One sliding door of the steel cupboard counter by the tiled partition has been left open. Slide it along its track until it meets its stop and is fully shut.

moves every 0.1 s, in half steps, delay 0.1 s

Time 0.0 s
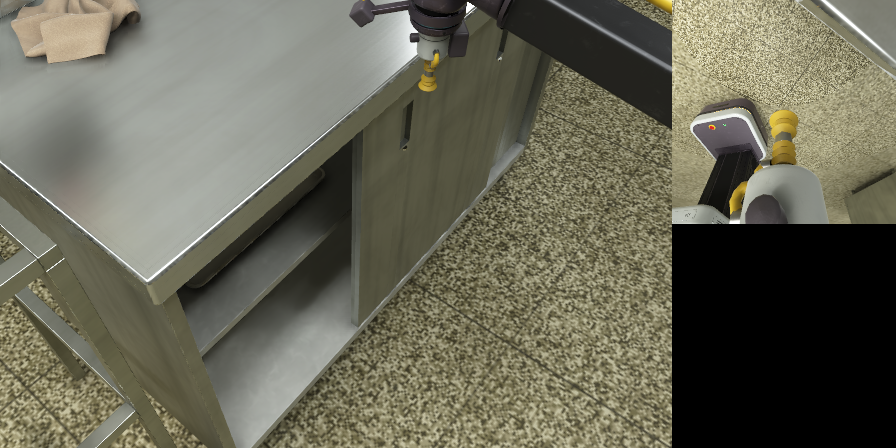C551 R531639422500600500491500600040e550596407

hold
R502508500504500504500
R504520502509500511500
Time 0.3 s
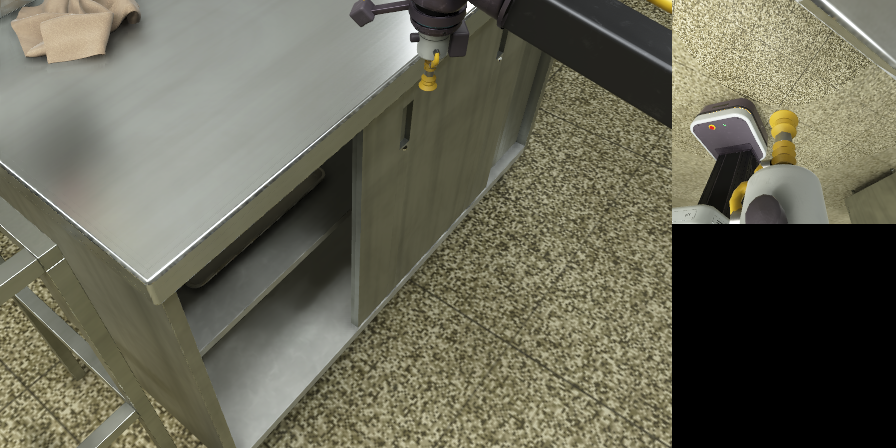C551 R531639422500600500491500600040e550596407

R508536505516500520500
R509550507521500527500
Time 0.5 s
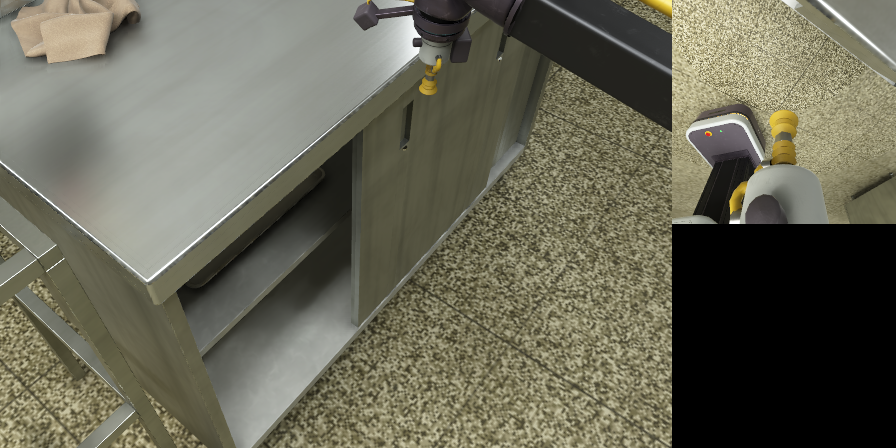C551 R531642423495600504491495599040e552597406

R511558509525502529500
R513560510527502529500
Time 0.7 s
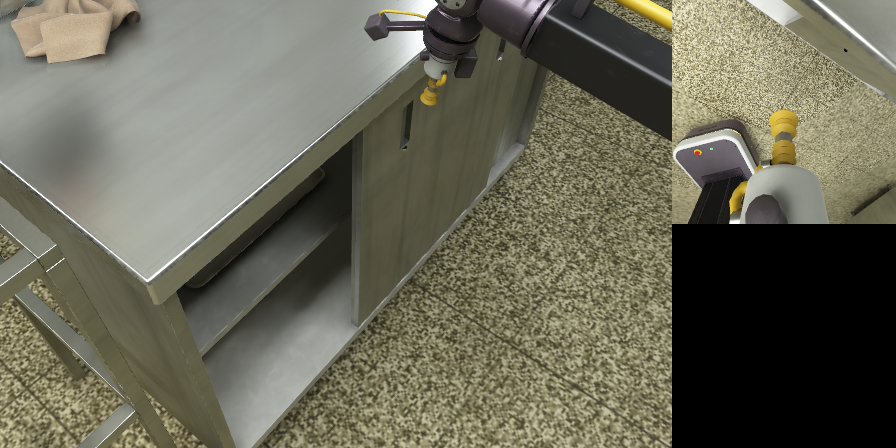C551 R532649424483597515492484598040e560606401

R513564511527502529500
R513566511527502531500
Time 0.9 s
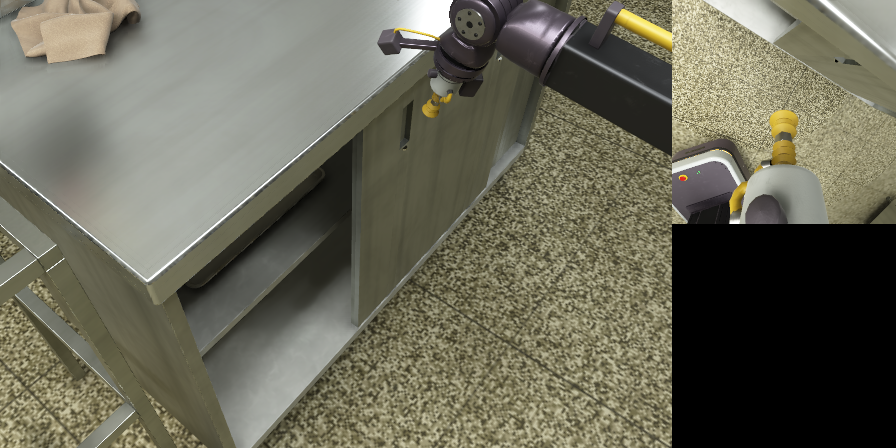C551 R534655425474593524495474596040e566613398

R510570515527502531500
R510572517527500529500
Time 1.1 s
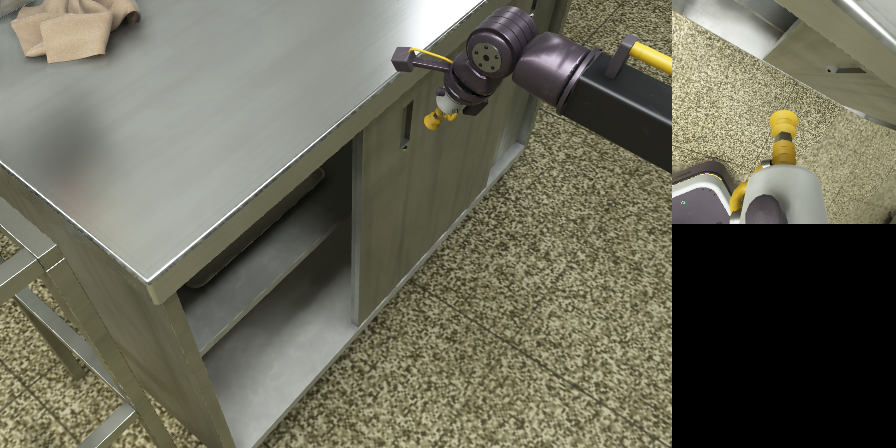C551 R535663426464587533499465594040e572622395

R508574519527500529500
R506576521527502529500
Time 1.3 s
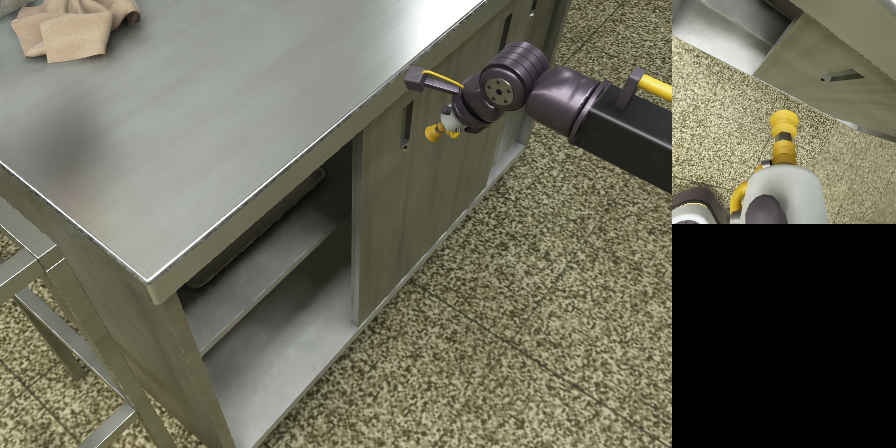C551 R536670428456580541503456590040e576632393

R501576524527502531500
R497576528527500529500
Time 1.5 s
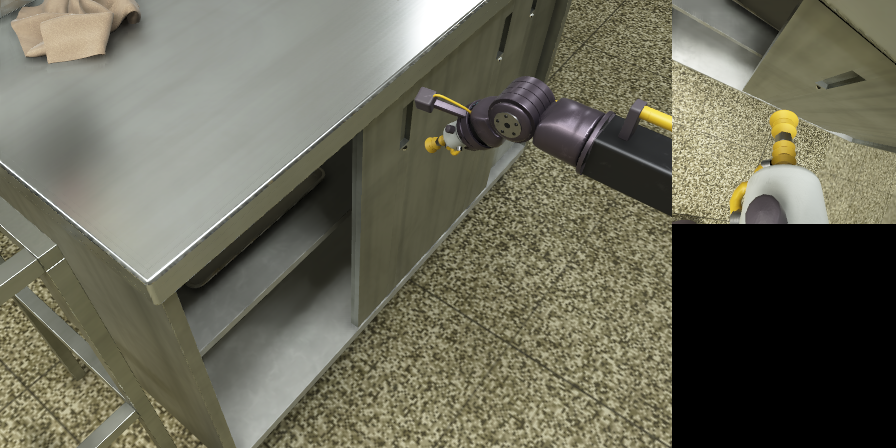C551 R536678431448571548509448585040e580642391

R494576532527500529500
R490572533527500529500
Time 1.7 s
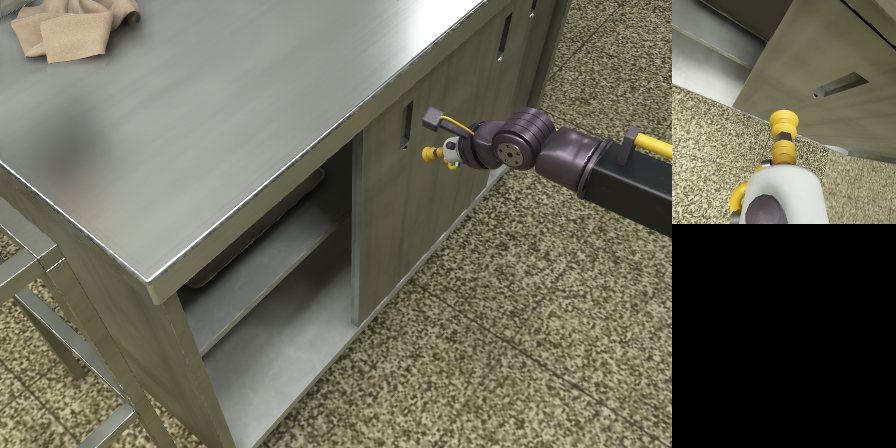C551 R535686434441560554514442580040e583654391

R486566537527500531500
R482562538527500531500
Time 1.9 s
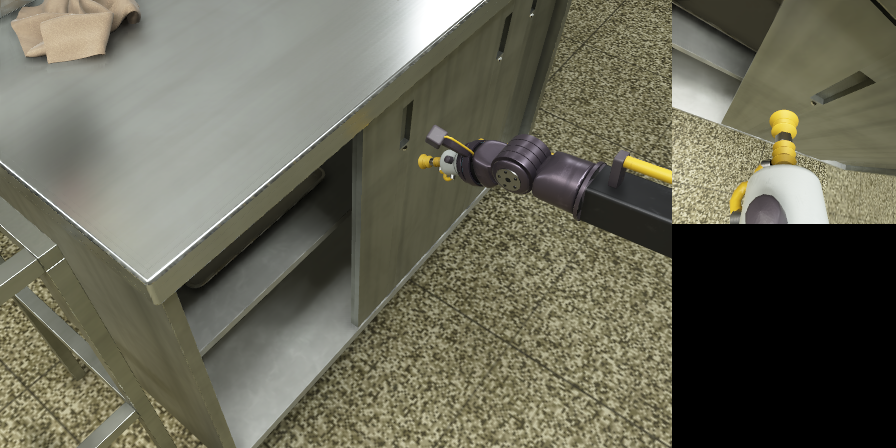C551 R534691436437551558519437576040e583659392

R475554540527498531500
R472546537525496531500
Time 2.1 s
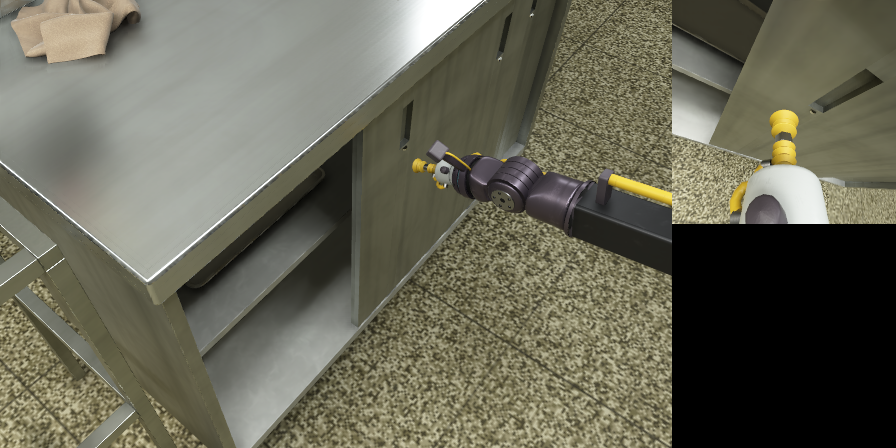C551 R532699441431535563527432568040e583676395

R470536539525496531500
R468528537525496531500
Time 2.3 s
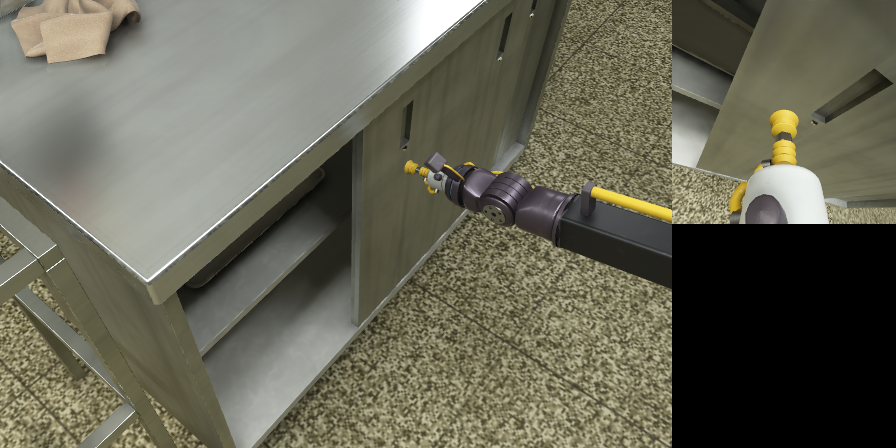C551 R529703445427522564534430562040e582685398

R468518533523496529500
R471510527519496524500
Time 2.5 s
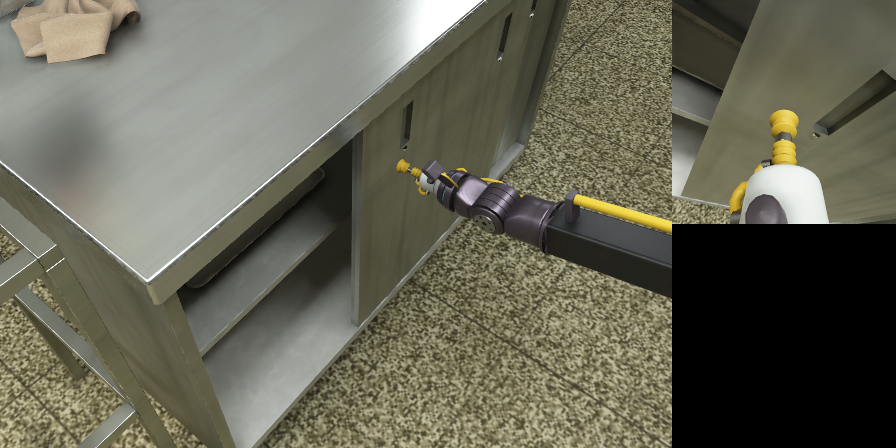C551 R525705449424509565540428557040e579693402

R482504518512496515500
hold
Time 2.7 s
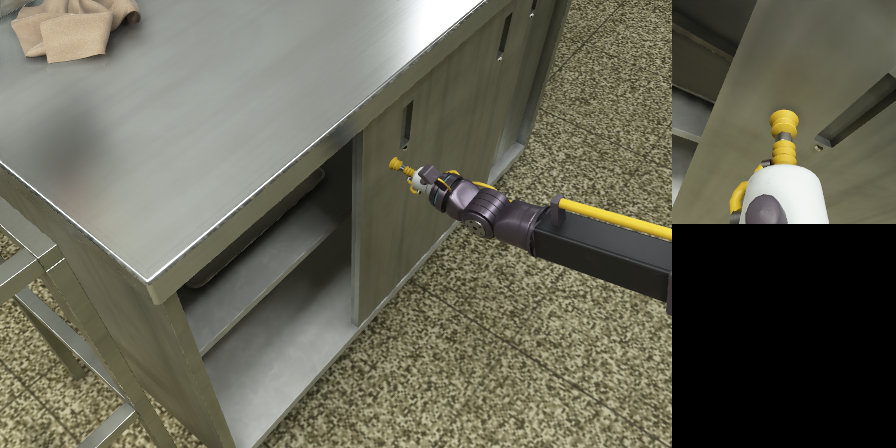C551 R523706451423501564544428554040e578697404

hold
hold
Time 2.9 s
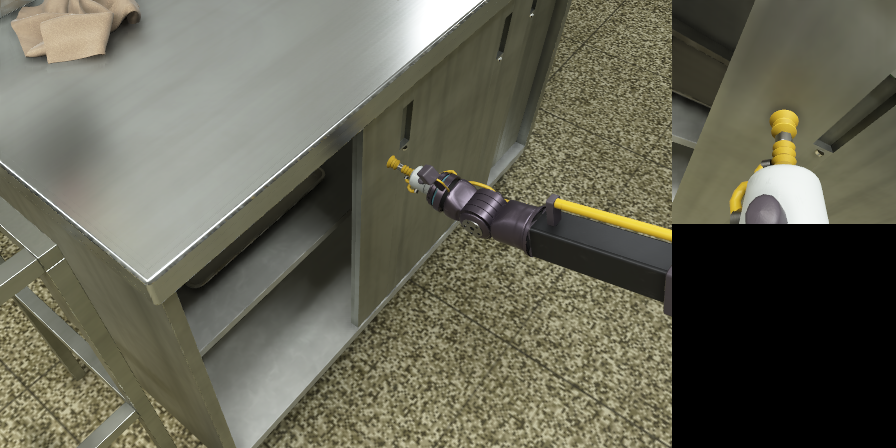C551 R523705451423500563544428554040e578697404

hold
R493500505500500500460
R487500511
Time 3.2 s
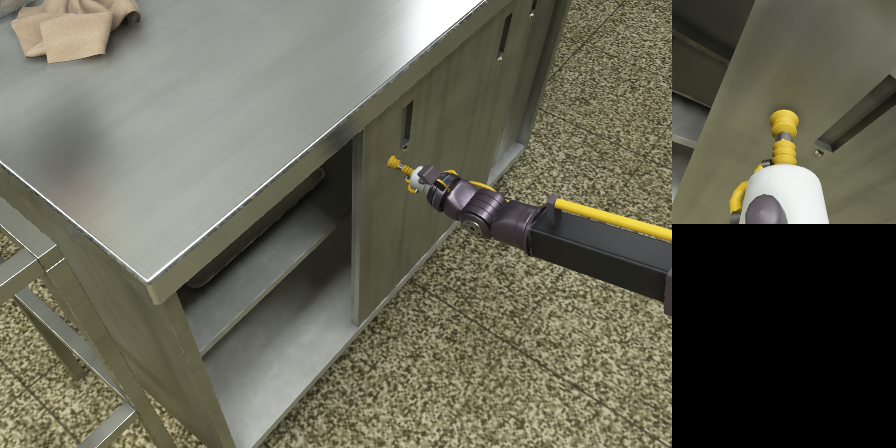C551 R523705451423500563544428554040e578697404

R485500512
R487498509
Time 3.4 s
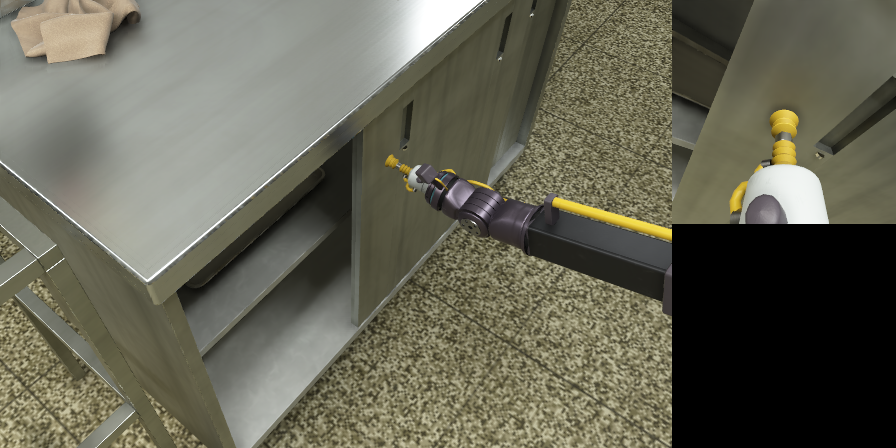C551 R521706452423500563544428554000e576697406

R491498507
R493500505
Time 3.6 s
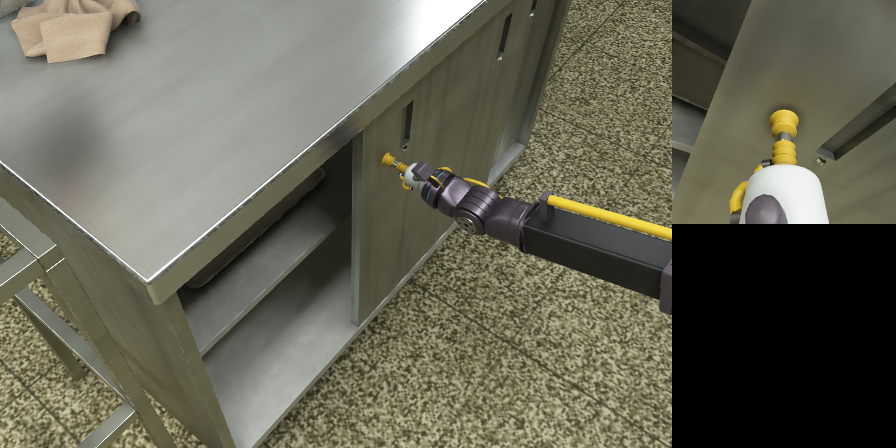C551 R520705453423500563544428554000e575697406

R495500506
R498500502
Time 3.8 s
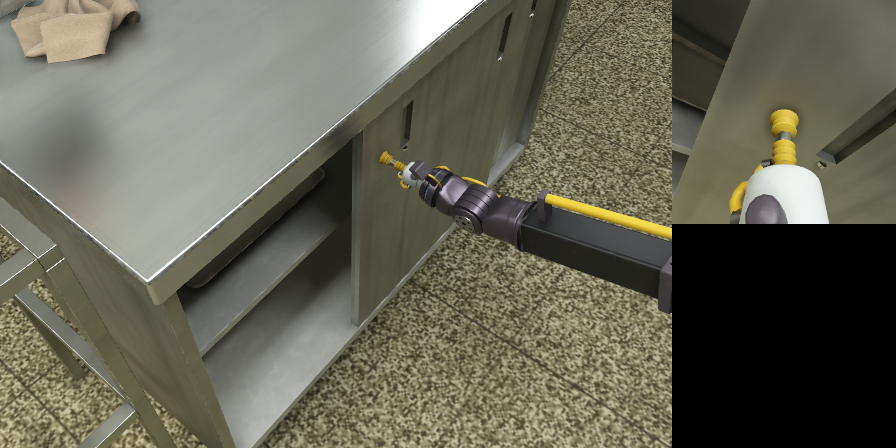C551 R520705454423500563544428554000e574697407

R498500502
hold
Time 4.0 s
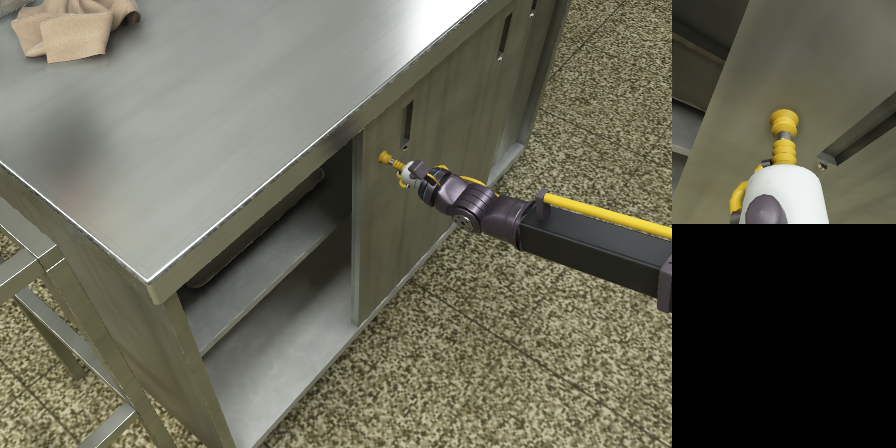C551 R519705454423500563544428554000e574697407

hold
R491500493
R482500482
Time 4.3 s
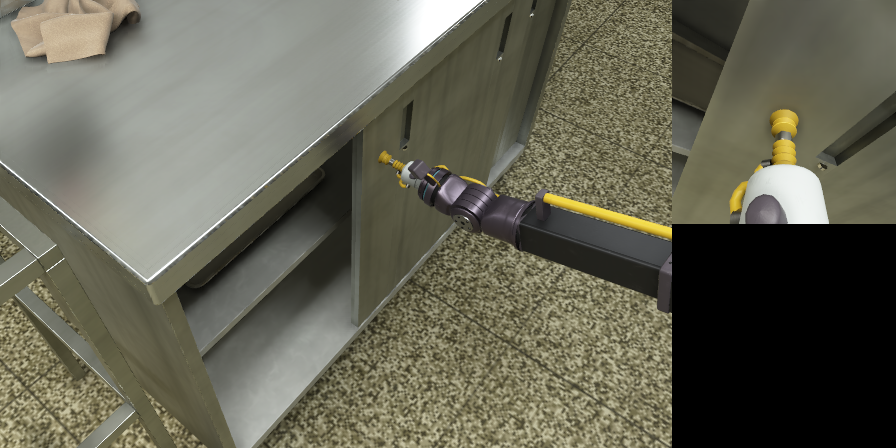C551 R519705454423500564544428554000e574697407

R470500466
R459500453
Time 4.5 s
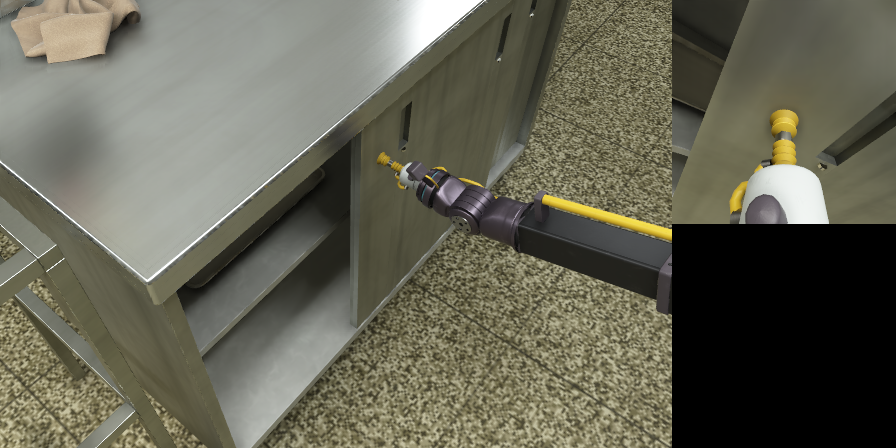C551 R517705452423500564544428554000e572697405

R447500438
R440500427
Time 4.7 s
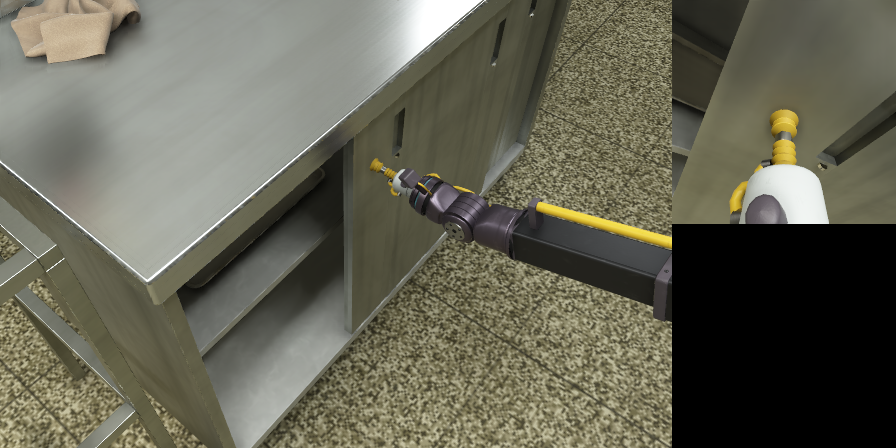C551 R514705448423500564544428554000e571697403

R433500418
R431500416
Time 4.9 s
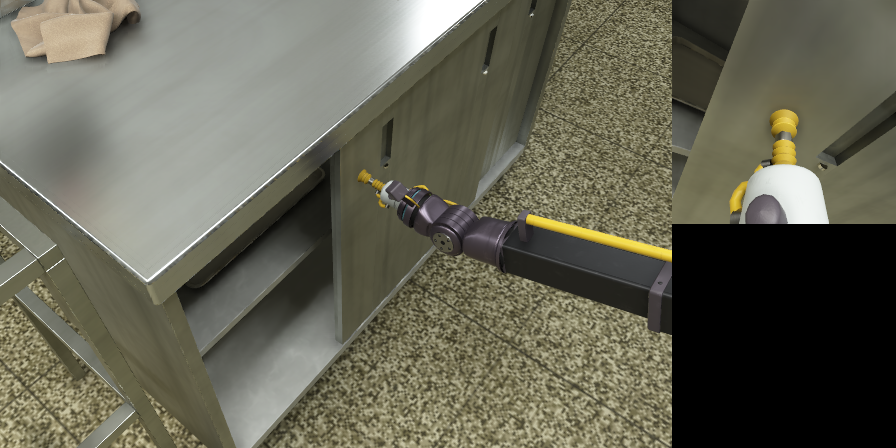C551 R508705441423500564544428554000e566697397

R429500414
R431500414
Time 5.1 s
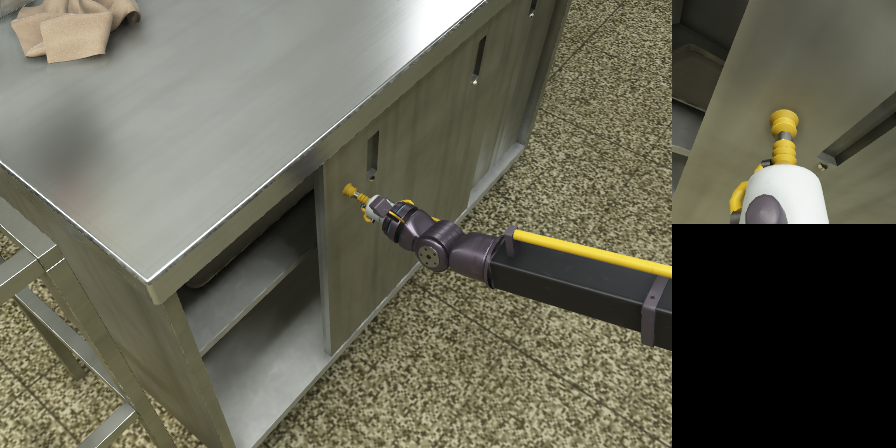C551 R500705430423500564544428554000e557697386

R431500414
R431500414
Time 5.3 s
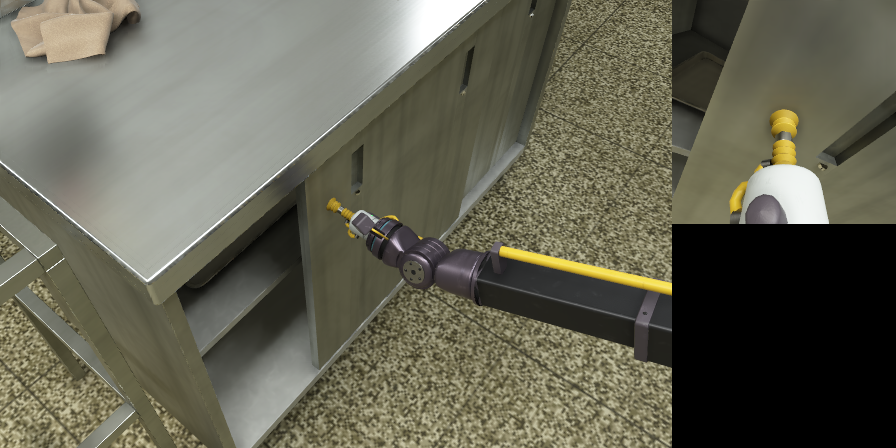C551 R493705422423500564544428554000e551697379

R429500412
R429500414
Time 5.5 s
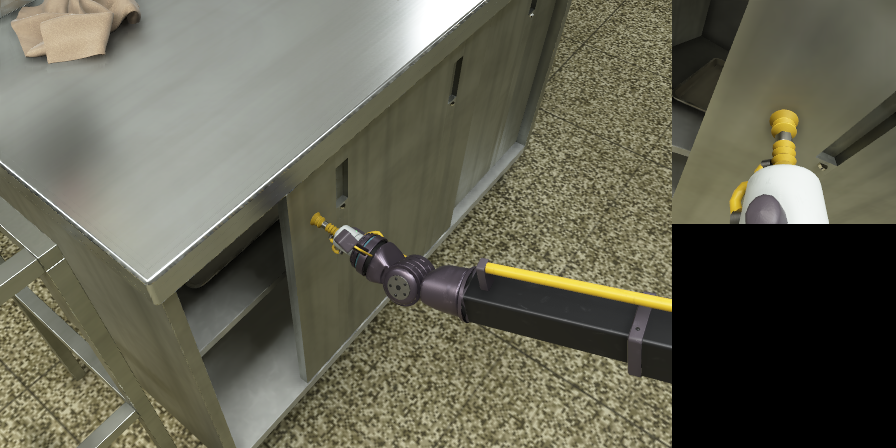C551 R488705416423500564544428554000e548697376

R429500412
R429500412
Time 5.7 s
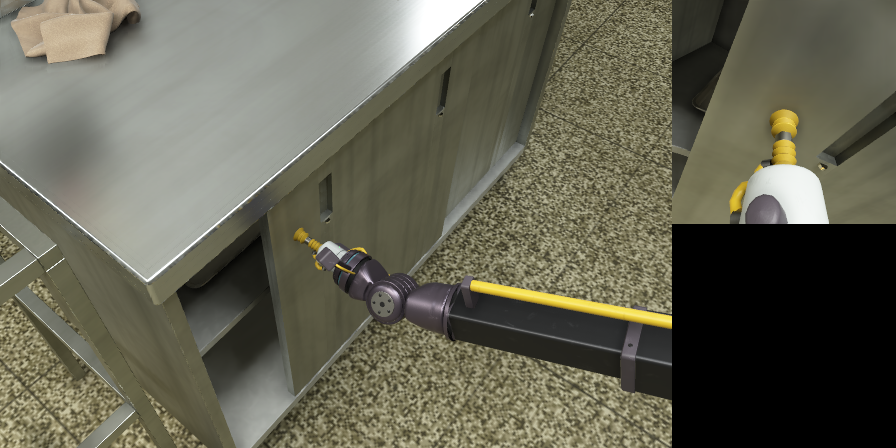C551 R480705406423500564544428554000e538697365

R431498412
R433498414
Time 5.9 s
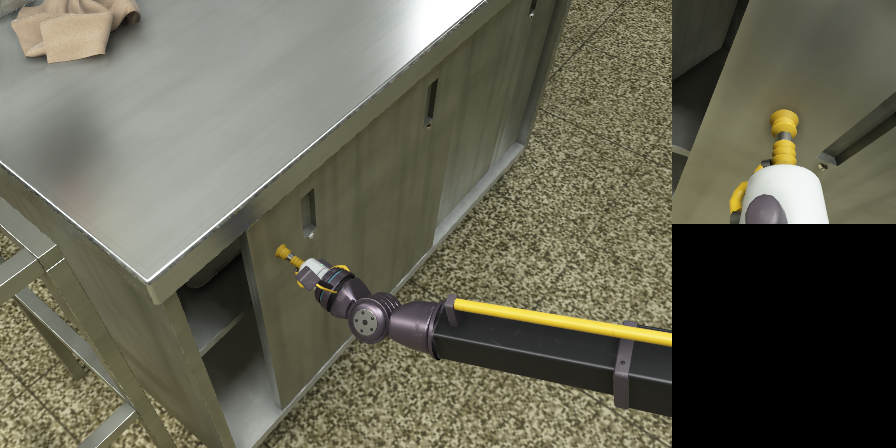C551 R473705398423500564544428554000e532697358

R437498418
R442498427
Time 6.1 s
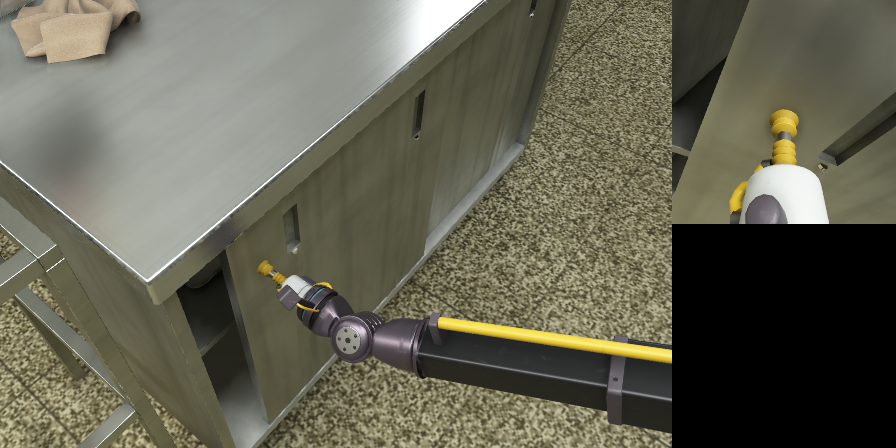C551 R467705390423500564544428554000e526697351

R453498438
R461498449
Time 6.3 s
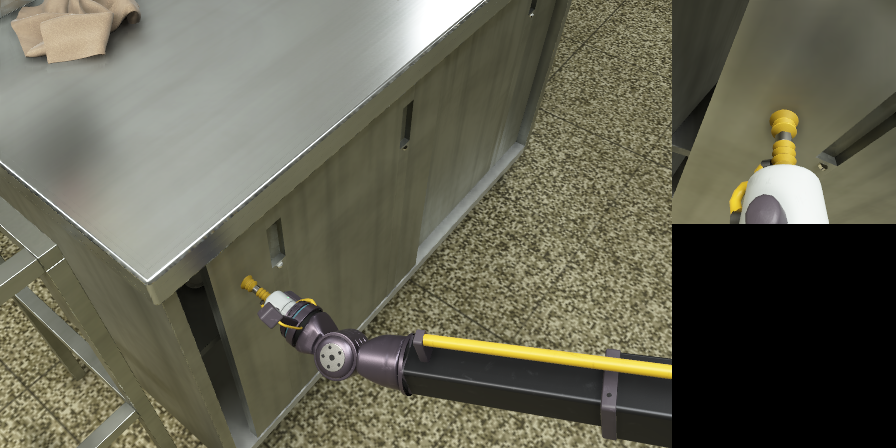C551 R463705385423500564544428554000e524698348

R470498460
R477498469
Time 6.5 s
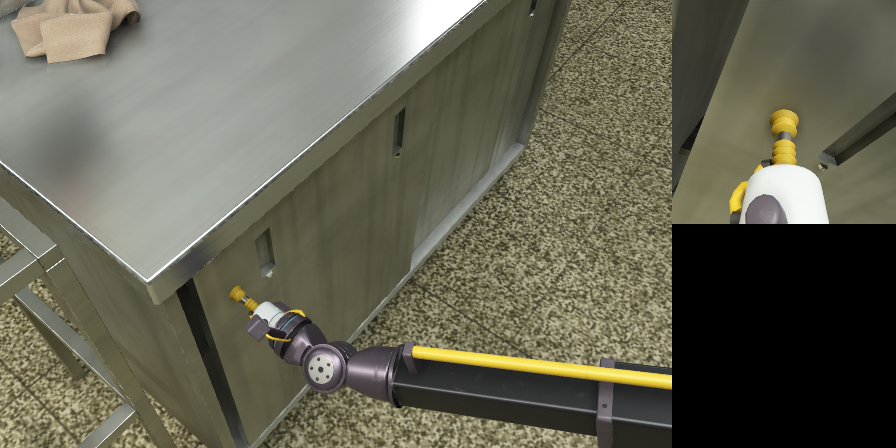C551 R459705380423500564544428554000e519698343

R484498478
R488498483
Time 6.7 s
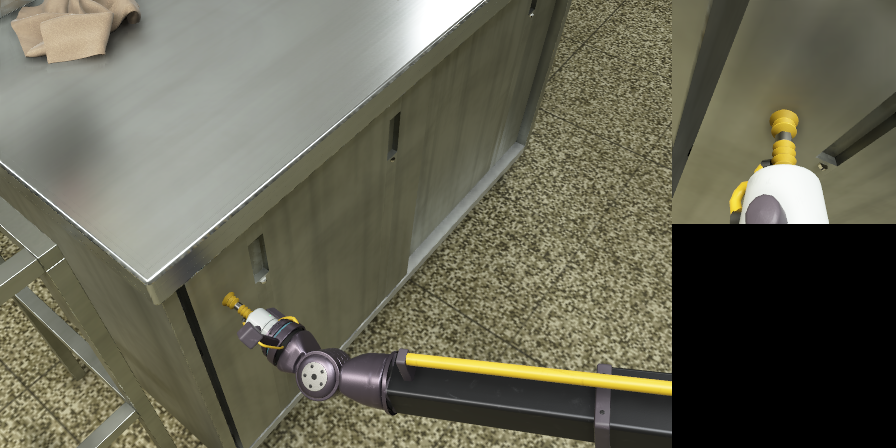C551 R458705379423500564544428554000e518698342

R491498487
R493498489
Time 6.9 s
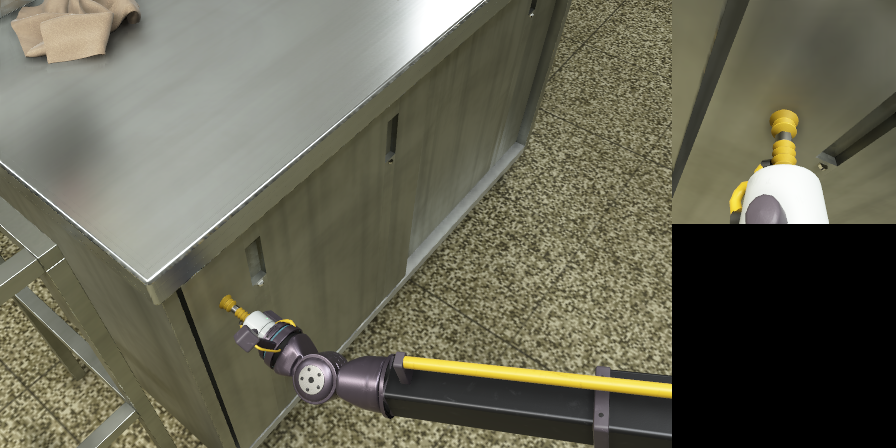C551 R457705378423500564544428554000e517698340

R495498491
R495498491
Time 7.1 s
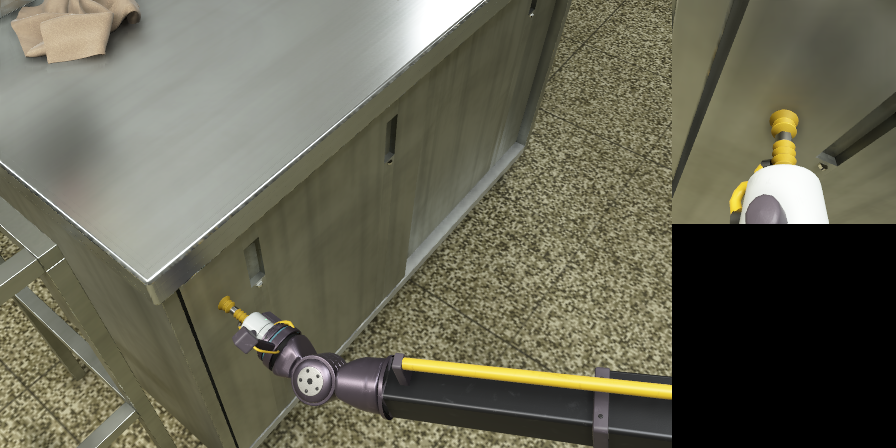C551 R456705377423500564544428554000e516698340

R495498491
R495498491
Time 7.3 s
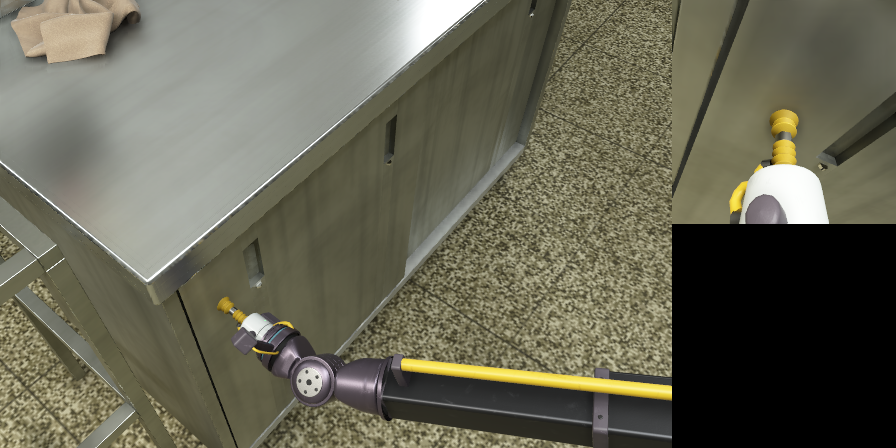C551 R456705377423500564544428554000e516698340

R495498491
R495498491
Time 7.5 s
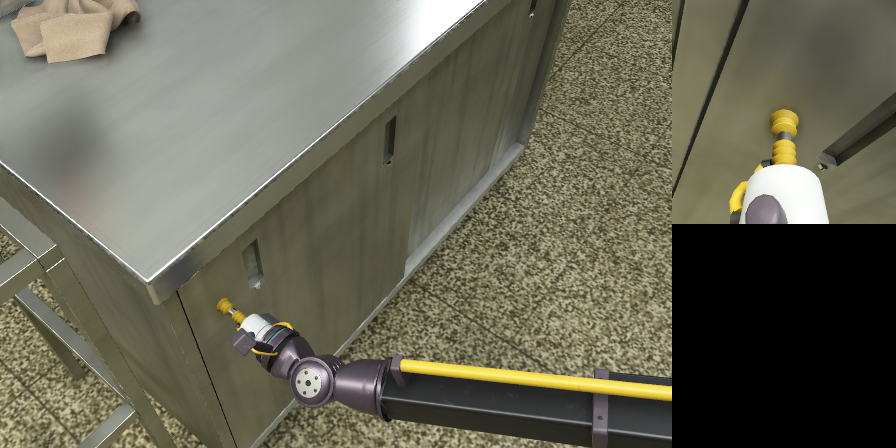C551 R456705377423500564544428554000e516698339

R495498491
hold
R495498491
hold
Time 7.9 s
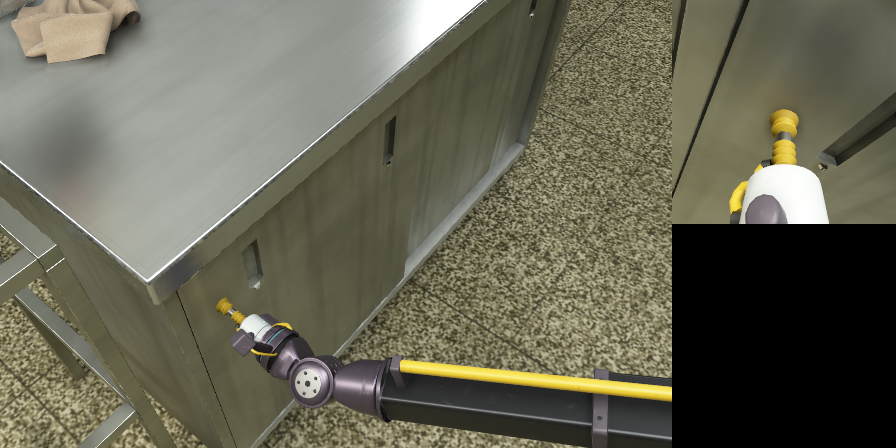C551 R456705377423500564544428554000e516698339

hold
R499500488500498500530
R506500483
R526500469
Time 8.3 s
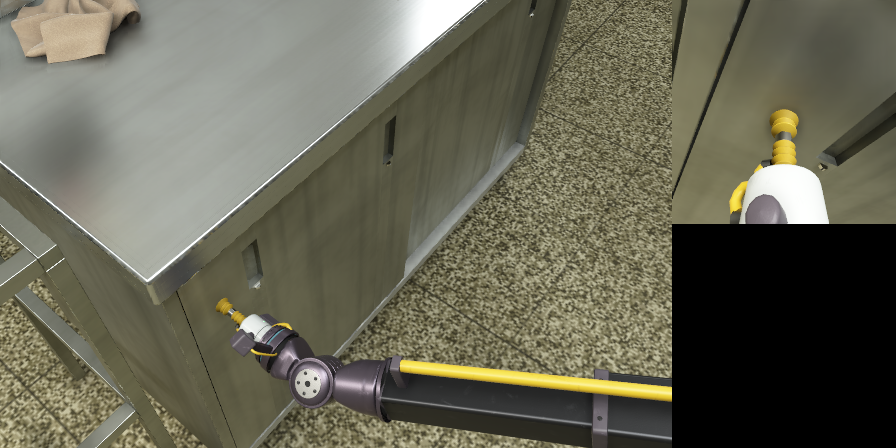C551 R456705376423500563544428554000e516698339

R549500453
R570498445
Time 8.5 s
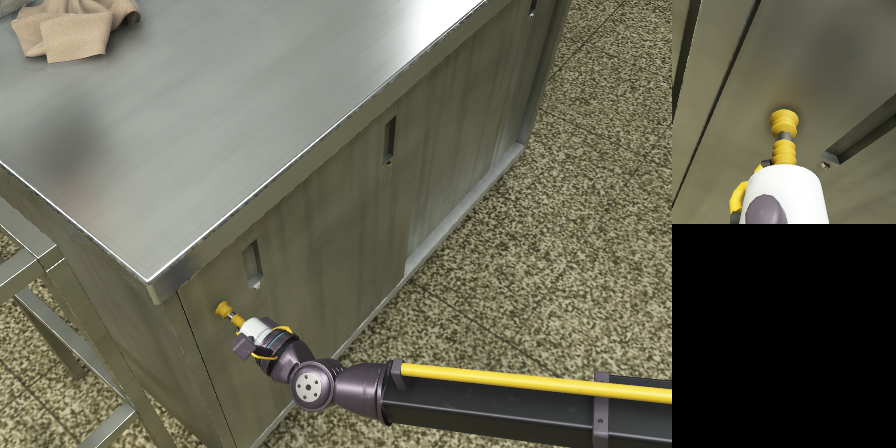C551 R458705372422500563544428554040e520698334

R575500440
R570500445
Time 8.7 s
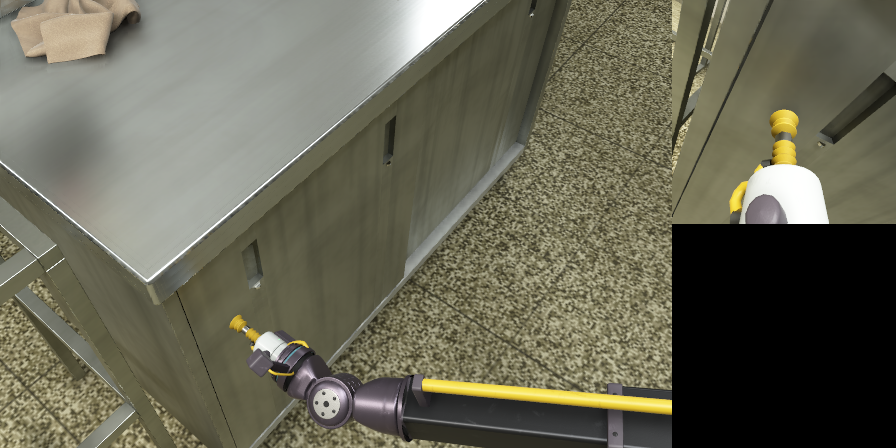C551 R464705368422500563544428554040e524697332

R557500460
R532500479
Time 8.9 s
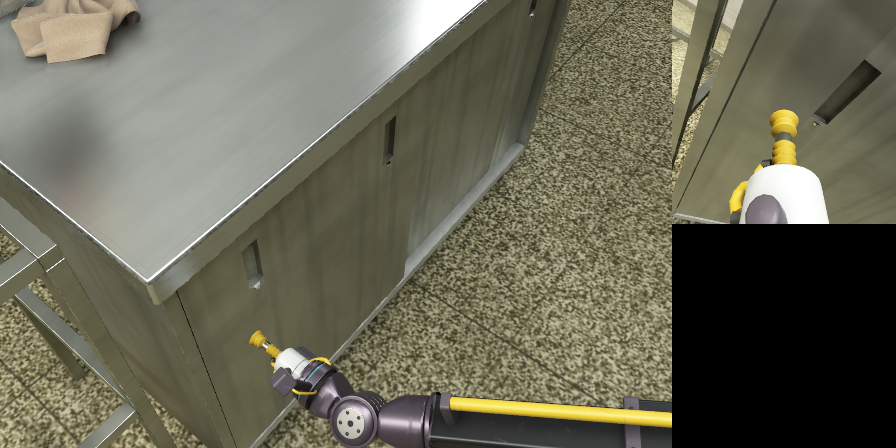C551 R473705361422500563544428554040e534697325

R511500489
hold
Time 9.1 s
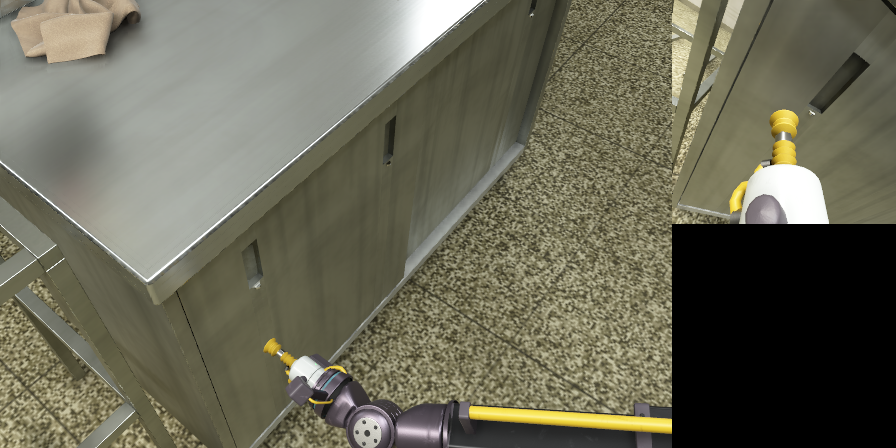C551 R475705359422500563544428554040e536697324

R498500496
hold
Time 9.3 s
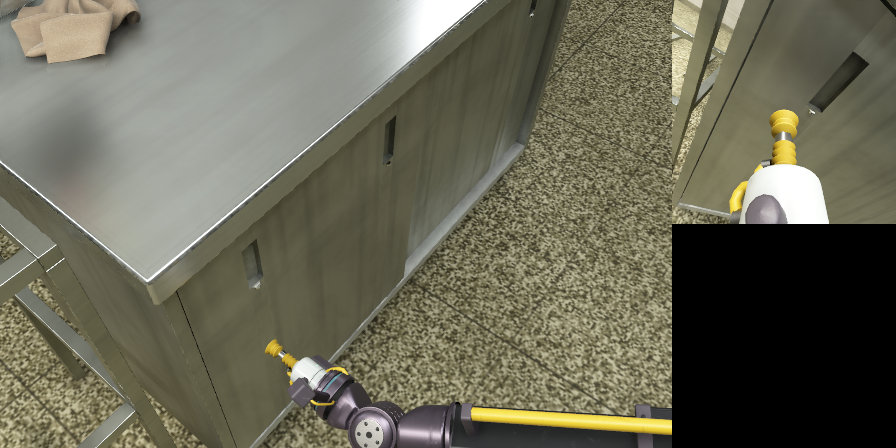C551 R475705359422500563544428554040e536697323

hold
hold
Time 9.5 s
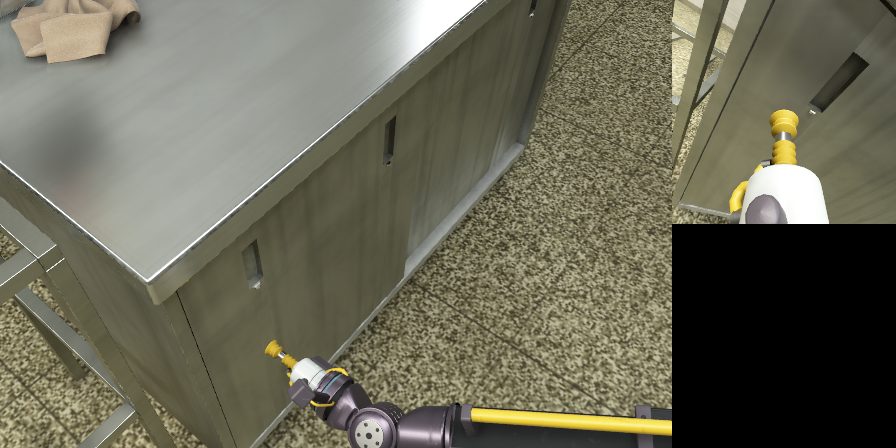C551 R475705359422500563544428554040e536697323

R500500500
hold
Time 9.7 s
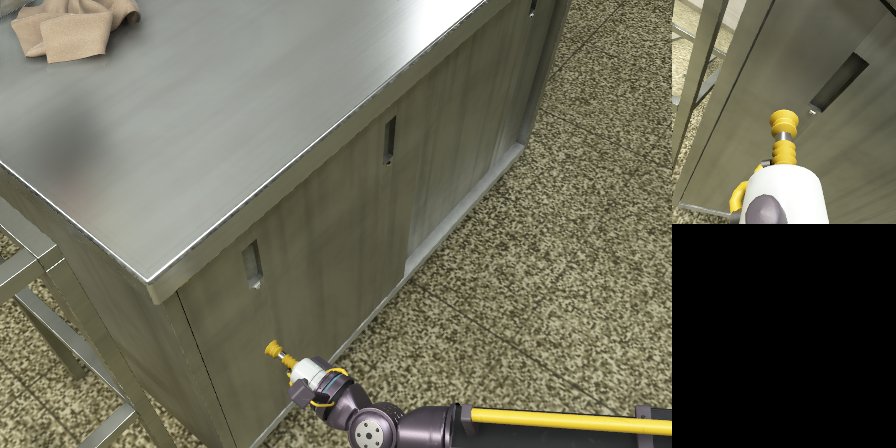C551 R475705359422500563544428554040e536697323

hold
hold
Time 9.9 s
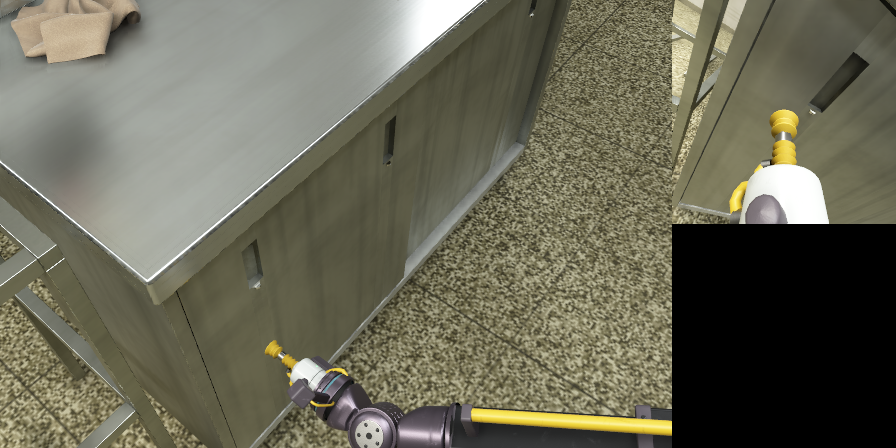C551 R475705359422500563544428554040e536697323

hold
hold
